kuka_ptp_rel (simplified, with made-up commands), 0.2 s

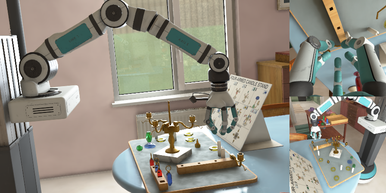R joints 7 55 70 2 55 -29, 720 -71 168, -1 3 -100, 93 36 0, 35, tips 0 -26 146, 24 -8 146, 15 21 147, -15 21 146, -24 -8 147. Torso joints 707. Base. Camera 434 -1369 543, 1 99 -17, 100 -3 -9

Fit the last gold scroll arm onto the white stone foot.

PTP_REL {A1 2.33, A2 7.44, A3 -10.34, A4 0.65, A5 3.14, A6 5.37}
GRIP(34.8)
